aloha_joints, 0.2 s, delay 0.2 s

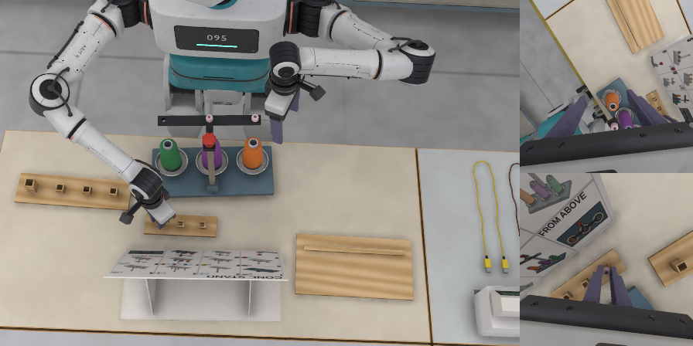R joints 93 29 -114 89 -87 67 -76, 489 -147 33, 0 0 -100, -70 -71 0, 16. L joints 117 46 -83 125 -62 104 -29, 314 179 308, 3 8 -100, 93 -37 0, 90. Torso joints 356. Base. Camera 1084 93 1677, -42 2 -91, -4 100 4
[2.036, 0.794, -1.453, 2.188, -1.080, 1.814, -0.500, 0.71, 1.618, 0.508, -1.988, 1.559, -1.520, 1.176, -1.333, 0.13, 0.356, 0.000, 0.000, 0.000]

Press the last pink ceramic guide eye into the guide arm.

[2.037, 0.794, -1.453, 2.188, -1.080, 1.814, -0.500, 0.71, 1.689, 0.540, -1.954, 1.623, -1.481, 1.243, -1.316, 0.08, 0.356, 0.000, 0.000, 0.000]
